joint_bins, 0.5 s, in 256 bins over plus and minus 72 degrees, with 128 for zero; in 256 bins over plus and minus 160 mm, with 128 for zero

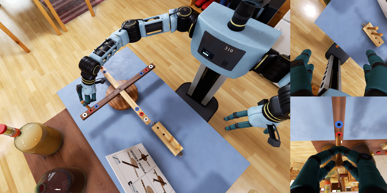R joints 81 44 -68 62 66 -72 -66, 693 -366 197, 50 -4 -87, 13 99 3, 0, tips 19 -4 130, 19 7 131, -19 17 131, -19 -15 131. L joints 118 66 -83 117 -63 113 4, 361 258 341, 0 0 -100, 60 -80 0, 112, tips 19 66 131, 19 -66 131, -19 -66 131, -19 66 131. Torso joints 653. Base. Camera 698 104 910, -28 -32 -90, -67 74 -5

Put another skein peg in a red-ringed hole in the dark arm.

128 127 128 128 128 128 128 0 128 128 128 128 128 128 128 128 128 128 128 128 128 128 128 128 128 128 128 255 128 128 128 128 128 128 128 128 128 128 128 128 128 128 128 128
